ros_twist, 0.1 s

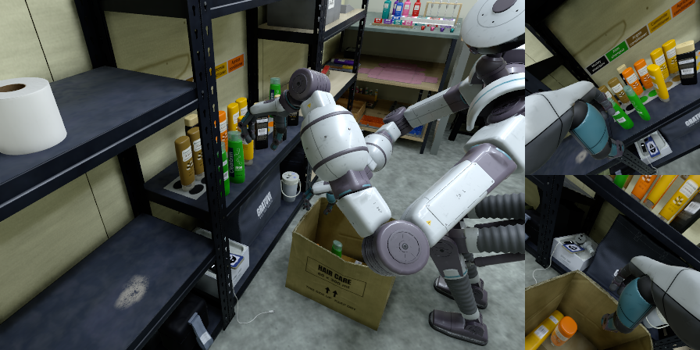R 665 87 402, 13 2 -99, 98 14 13, 56, tips 22 20 153, 30 96 155, 6 97 154. L 782 379 845, 15 0 -99, -99 1 -15, 60, tips 21 -17 153, 30 -98 154, 6 -98 154. Base. Camera 350 1212 1339, 38 -74 -55, -89 -46 0

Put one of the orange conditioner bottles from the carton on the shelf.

right_twist: {linear: {x: -0.079, y: 0.076, z: -0.248}, angular: {x: 0.22, y: -0.21, z: -0.41}}
right_gripper: {position: 0.056}
right_thumb: {thumb_x: 0.000, thumb_y: 0.000, thumb_z: 0.000}
right_index: {index_x: 0.000, index_y: 0.000, index_z: 0.000}
right_middle: {middle_x: 0.000, middle_y: 0.000, middle_z: 0.000}
left_twist: {linear: {x: 0.000, y: 0.000, z: 0.000}, angular: {x: 0.00, y: 0.00, z: 0.00}}
left_gripper: {position: 0.060}
left_thumb: {thumb_x: 0.000, thumb_y: 0.000, thumb_z: 0.000}
left_index: {index_x: 0.000, index_y: 0.000, index_z: 0.000}
left_middle: {middle_x: 0.000, middle_y: 0.000, middle_z: 0.000}
cmd_vel: {linear: {x: 0.000, y: 0.000}, angular: {z: 0.00}}
